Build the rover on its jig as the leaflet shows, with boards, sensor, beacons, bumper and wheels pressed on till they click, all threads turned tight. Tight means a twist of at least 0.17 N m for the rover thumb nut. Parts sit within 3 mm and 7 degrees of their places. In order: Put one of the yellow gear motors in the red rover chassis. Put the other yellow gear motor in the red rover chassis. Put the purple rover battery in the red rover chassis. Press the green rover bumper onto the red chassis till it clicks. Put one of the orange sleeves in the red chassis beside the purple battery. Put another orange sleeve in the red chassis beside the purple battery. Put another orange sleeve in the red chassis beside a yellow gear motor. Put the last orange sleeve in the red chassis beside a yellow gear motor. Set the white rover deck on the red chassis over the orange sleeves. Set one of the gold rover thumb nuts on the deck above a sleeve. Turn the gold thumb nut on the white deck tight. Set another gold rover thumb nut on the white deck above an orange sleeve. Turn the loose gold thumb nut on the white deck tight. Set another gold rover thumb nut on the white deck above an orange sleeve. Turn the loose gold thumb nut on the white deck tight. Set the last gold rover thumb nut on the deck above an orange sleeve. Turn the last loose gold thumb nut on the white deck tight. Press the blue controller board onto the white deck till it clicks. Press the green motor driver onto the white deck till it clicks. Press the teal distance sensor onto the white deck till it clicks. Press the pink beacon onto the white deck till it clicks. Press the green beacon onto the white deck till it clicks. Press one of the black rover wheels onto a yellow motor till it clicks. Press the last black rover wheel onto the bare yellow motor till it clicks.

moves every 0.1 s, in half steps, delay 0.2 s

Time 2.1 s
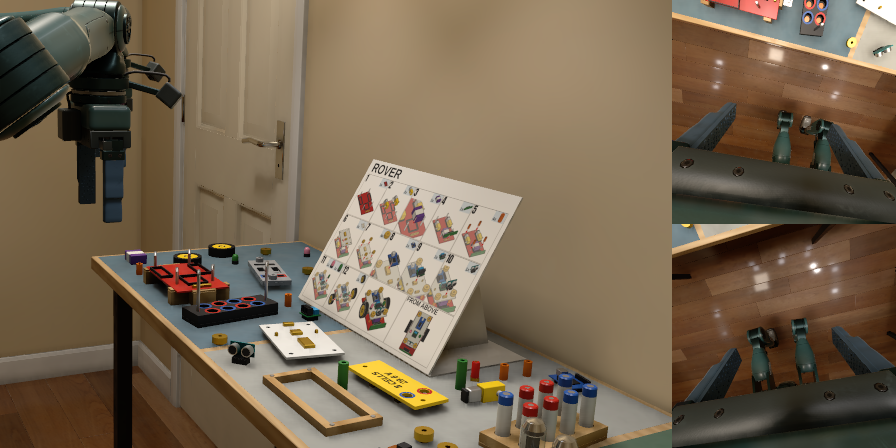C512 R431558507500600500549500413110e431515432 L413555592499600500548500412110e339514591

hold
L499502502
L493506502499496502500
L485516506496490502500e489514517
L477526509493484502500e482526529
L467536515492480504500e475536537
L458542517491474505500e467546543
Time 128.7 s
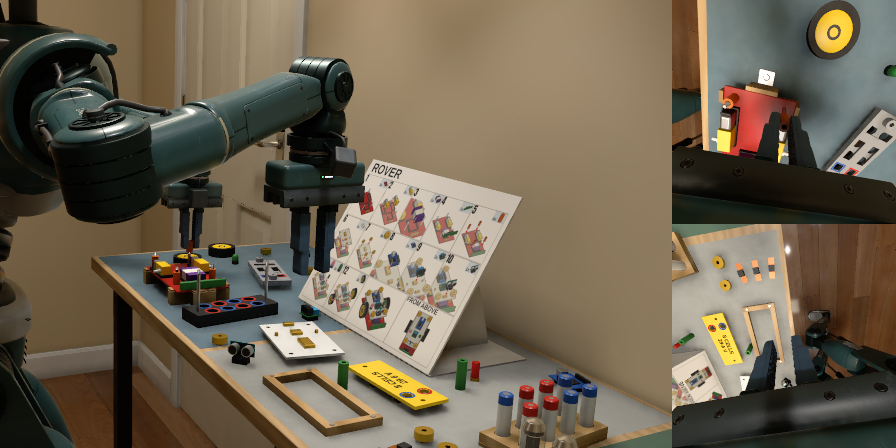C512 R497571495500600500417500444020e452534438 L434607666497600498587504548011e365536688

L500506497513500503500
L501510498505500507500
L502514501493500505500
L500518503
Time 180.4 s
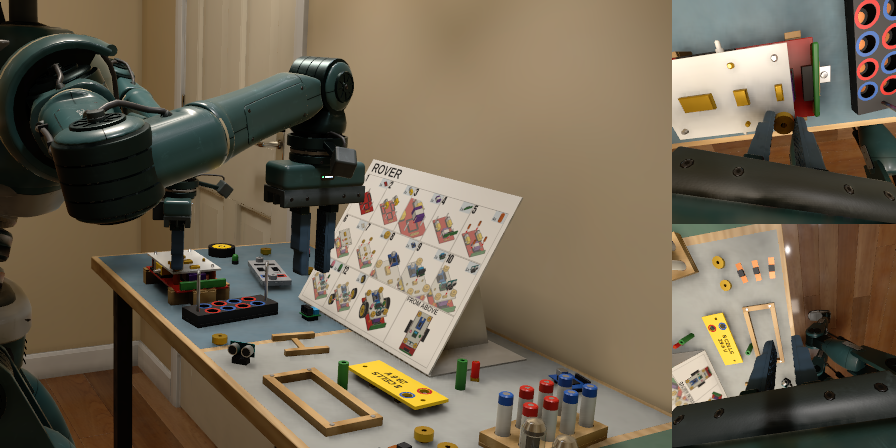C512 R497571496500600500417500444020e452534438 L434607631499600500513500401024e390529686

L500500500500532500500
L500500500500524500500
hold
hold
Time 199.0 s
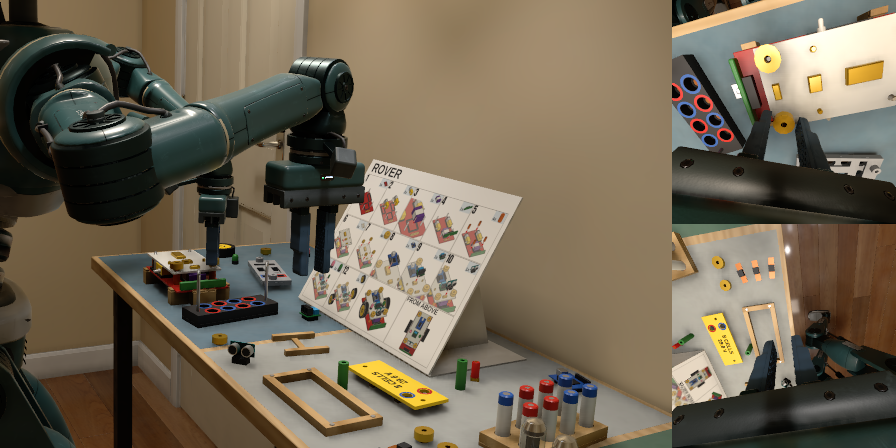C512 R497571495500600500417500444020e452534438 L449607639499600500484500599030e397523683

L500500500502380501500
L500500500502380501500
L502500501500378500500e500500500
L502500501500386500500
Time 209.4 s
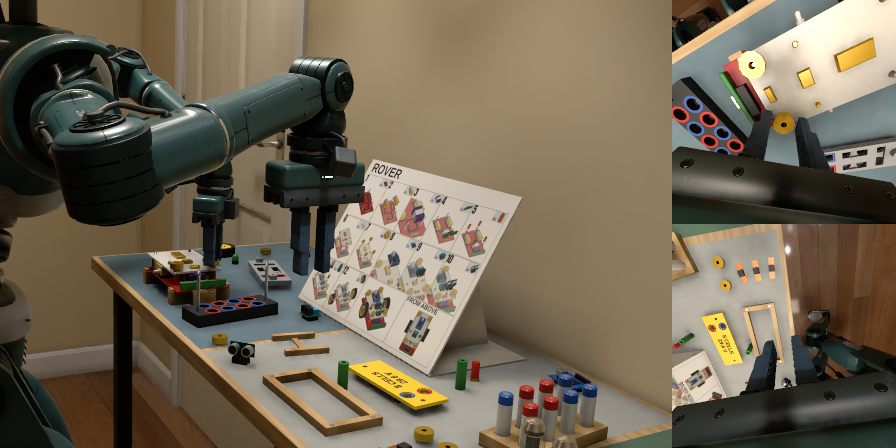C512 R497571496500600500417500444020e452534438 L449607639499600500506500600030e397523683

L500500500500378500500
L500500500502378501500e499504502
L501500498502380501500
L503500500500380500500e500502500
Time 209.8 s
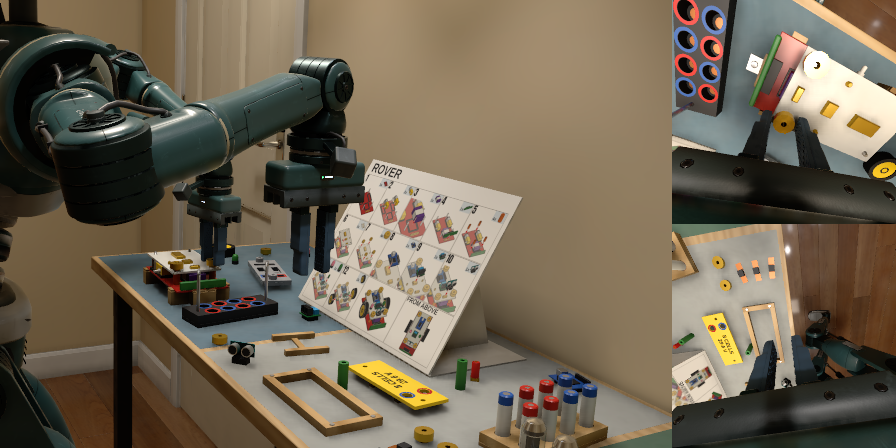C512 R497571496500600500417500444020e452534438 L449607639499600500426499567030e396524684

L500500500500394500483
L499500502500478500500
L500500500500568500500
L500500500500612500500e504488498
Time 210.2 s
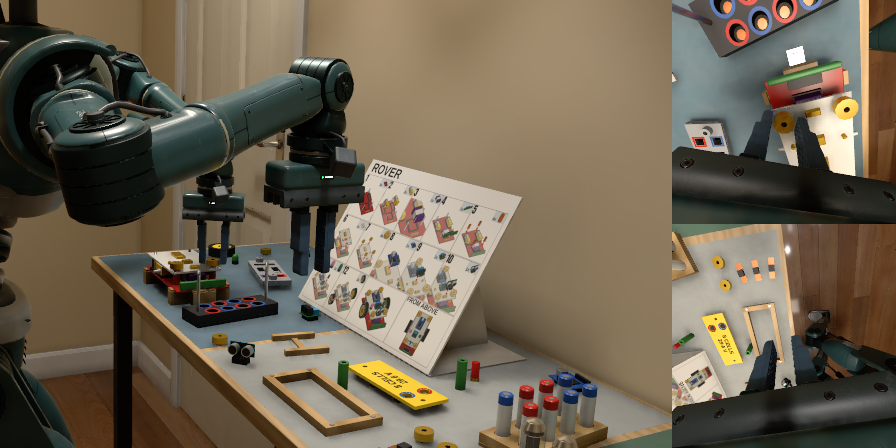C512 R497571496500600500417500444020e452534438 L449607639499600500400499497025e397525684

L500500500500622500500
L500500500500622500500
L500500500500622500500
L500500500500622500500e500494500
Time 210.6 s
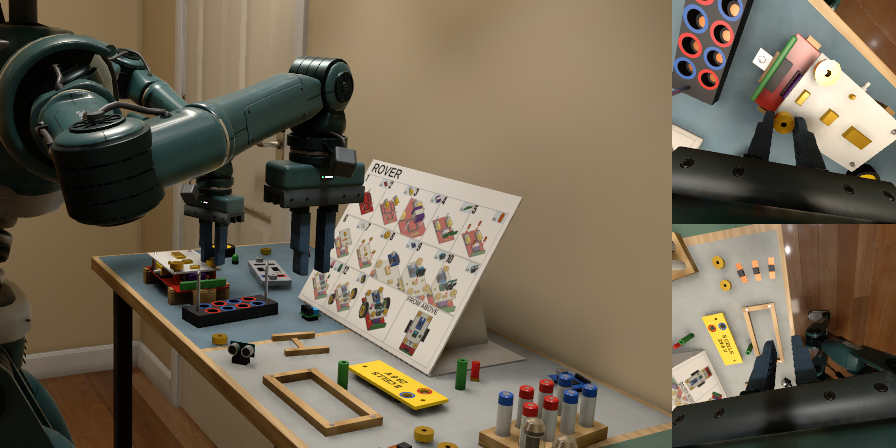C512 R497571495500600500417500444020e452534438 L449607639499600500428499570024e397524683

L500500500500620500500
L500500500500620500500e500492500
L499500502500622500500
L500502500499622502500e504492498
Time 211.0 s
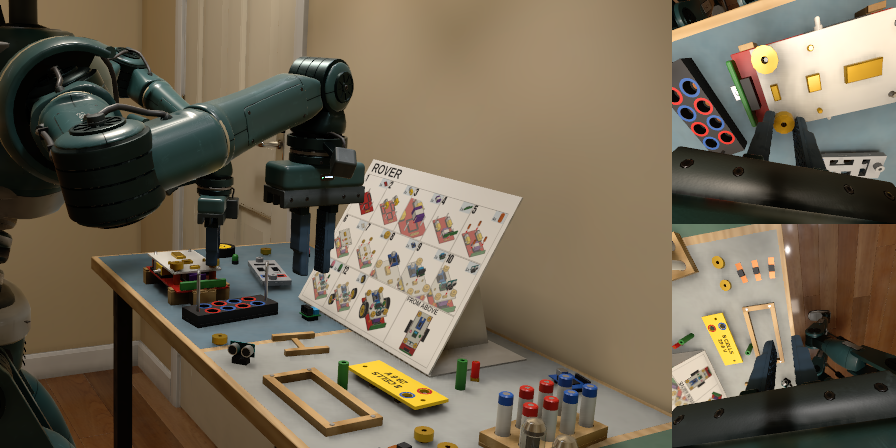C512 R497571496500600500417500444020e452535438 L449607639499600501509499600024e397523683

L500502500499620502500
L500502500499620502500
L500502500499620502500e504494498
L500502500499622502500
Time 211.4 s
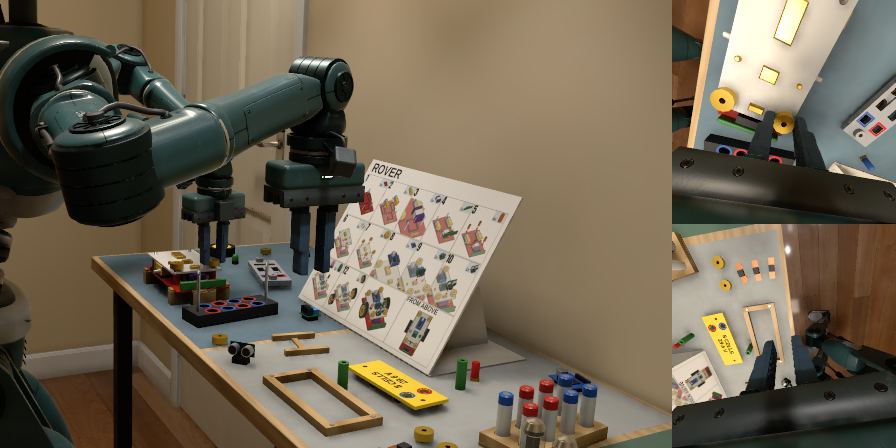C512 R497571495500600500417500444020e452534438 L449607639499600501584500555024e398521683

L500502500499622502500
L500502500499620502500
L500502500499620502500e505492497
L500502500499622502500
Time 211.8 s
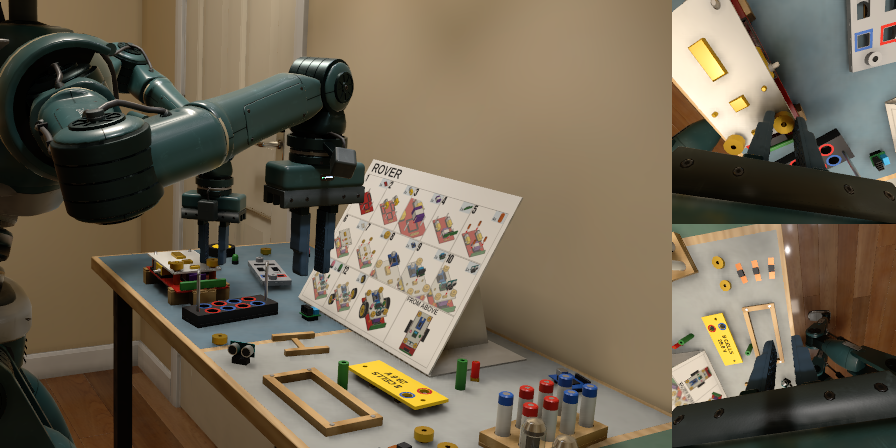C512 R497571495500600500417500444020e452534438 L450607639500600501595500468024e398521683

L500502500500622500500
L500502500500622500500
L500500500500490500500e500500500
hold
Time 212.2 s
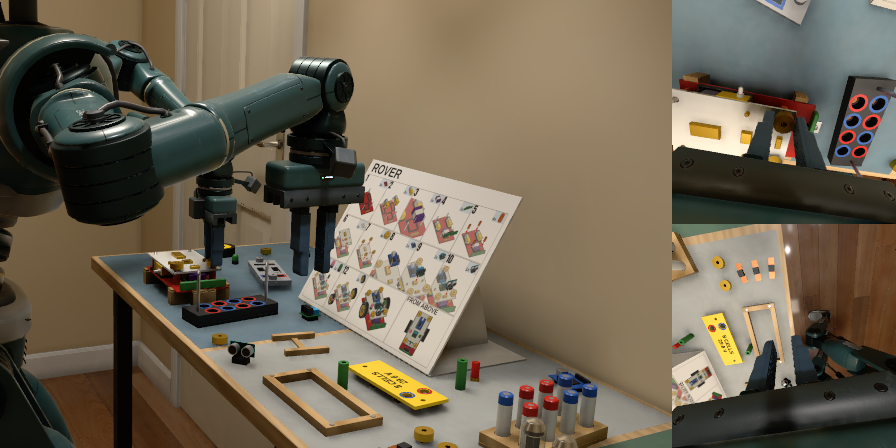C512 R497571495500600500417500444020e452534438 L450607639499600500535500406024e398520683

hold
hold
hold
L500500500500516500500
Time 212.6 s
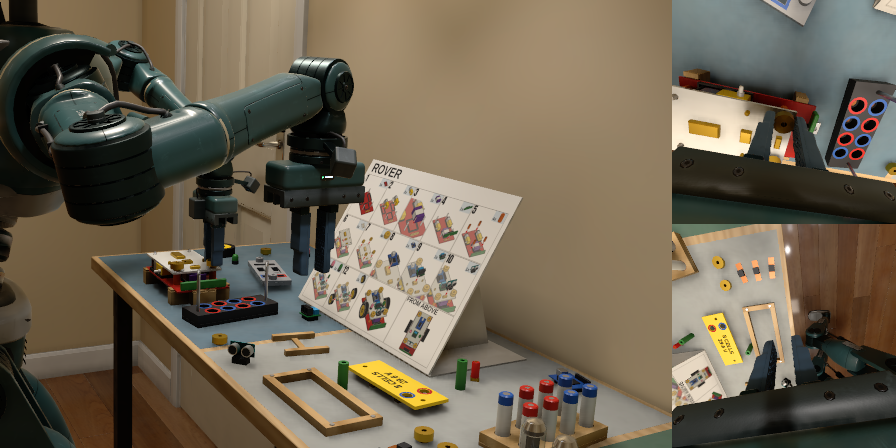C512 R497571496500600500417500444020e452534438 L450607639499600500549500413023e398520683

L500500500500530500500
L500500500500524500500
hold
hold
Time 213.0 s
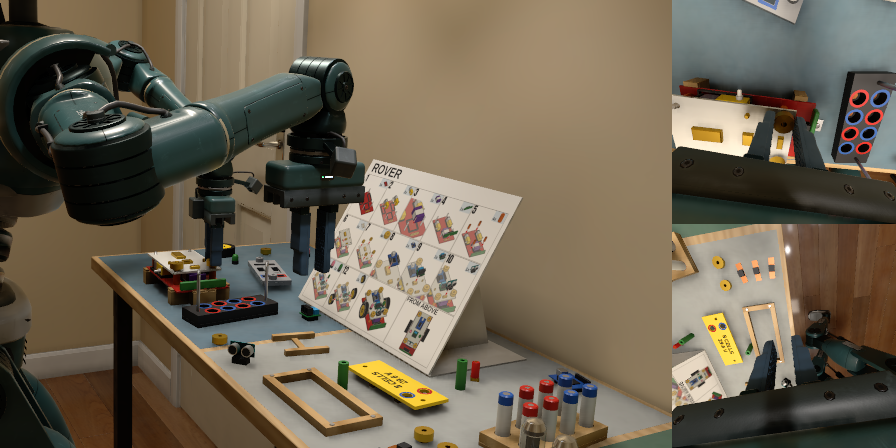C512 R497571495500600500417500444020e452534438 L450607639499600500538500407023e398520683

L500500500500500500510
L500498500500500500508
L500486500
L500474500500500500500
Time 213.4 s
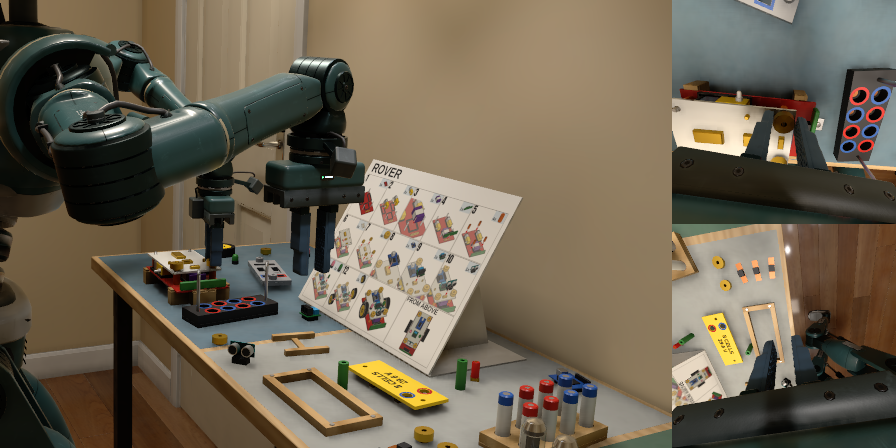C512 R497571496500600500417500444020e452534438 L450607639499600500537500407031e398520683

L500470500
L500474500
L500484500
hold
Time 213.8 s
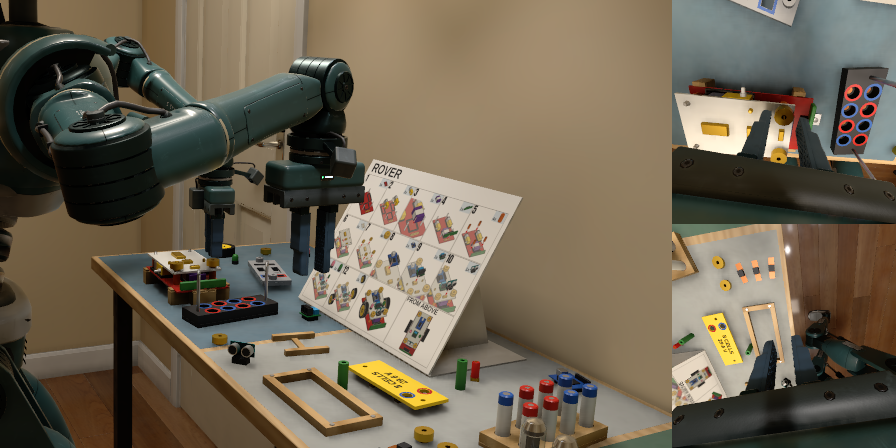C512 R497571495500600500417500444020e452534438 L450602639499600500537500407031e397518683

hold
L503478487500488500511
L505458471500472500500
L510466443500446500500e536474480
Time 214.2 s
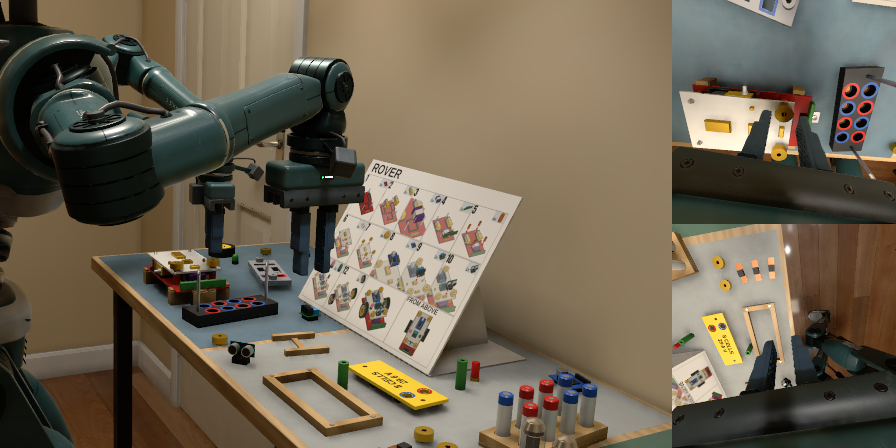C512 R497571496500600500417500444020e452534438 L450600639499600500538500407031e396517683

L516486420500422500500e561480469
L517498409499410502500e575490458
L518500407500406500500
L517500406500404500500
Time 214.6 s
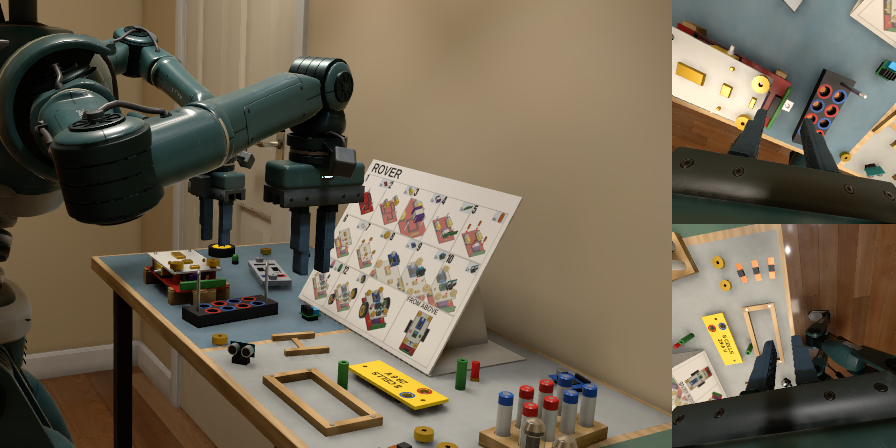C512 R497571495500600500417500444020e452534438 L453594623499600500580500440042e408512676

L517500406498406499500
L517500406498406499500
L518502407500406500500e565494432
L517502409499406502500e560494425
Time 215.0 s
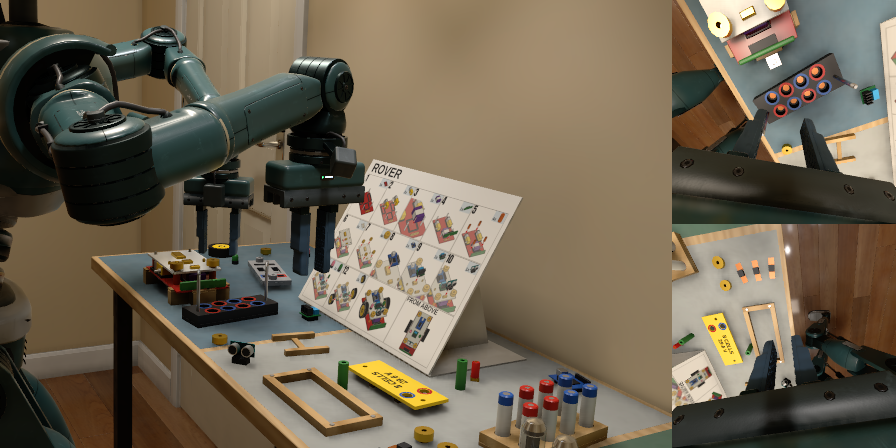C512 R497571496500600500417500444020e452534438 L456594605500600500600500496042e420512667

L516506413500404500500
L514516422500404500500
L513530433500412500500
L511560445498442499500
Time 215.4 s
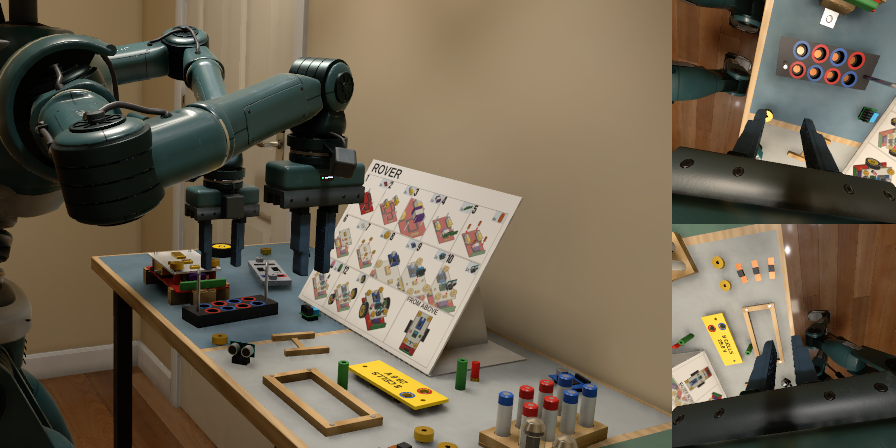C512 R497571495500600500417500444020e452534438 L460595586500600501579500562042e434511652

L508586458498474499500
L504586475
L502564491500498500500
L500534500
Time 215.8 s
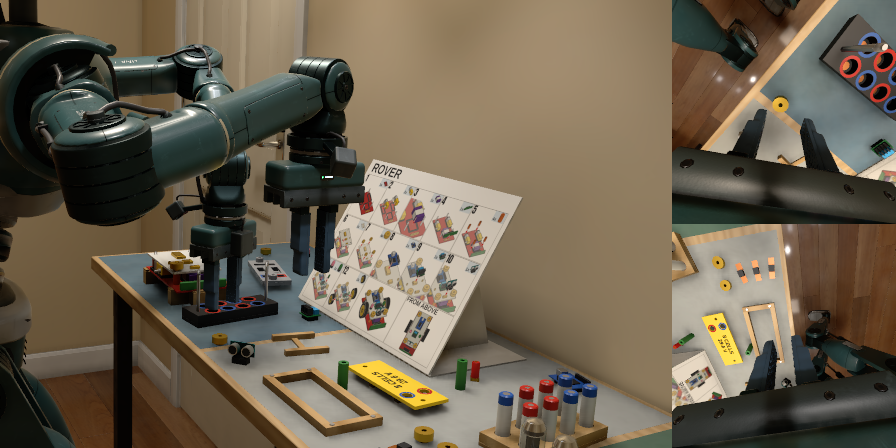C512 R497571495500600500417500444020e452534438 L462610575499600501551500586042e441519639

hold
hold
L500500500
L500502500
L497512500
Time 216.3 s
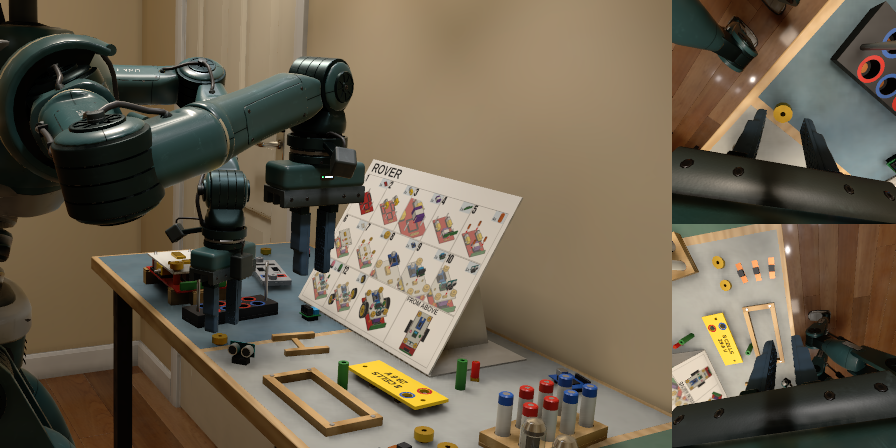C512 R497571495500600500417500444020e452534438 L462616574499600501551500586042e443525637

L497524500
L497526500
L498520499500500500460
L498510499498500499460
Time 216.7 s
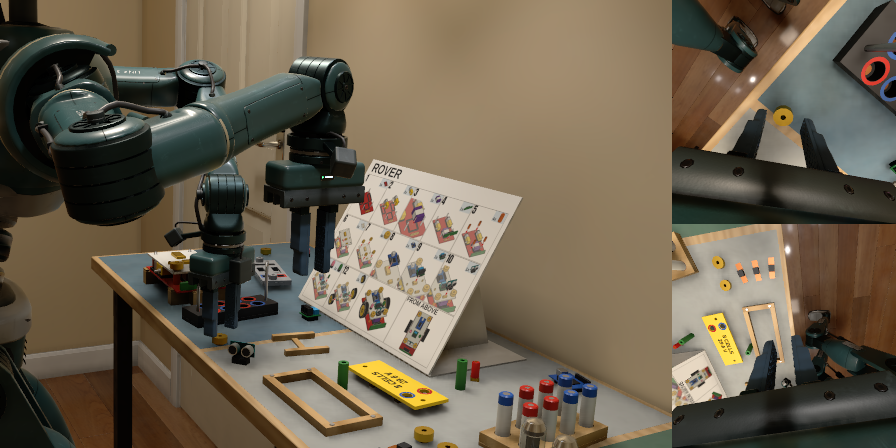C512 R497571495500600500417500444020e452534438 L462619574499600501551500586042e443528636

L500502500498500499461
hold
hold
hold
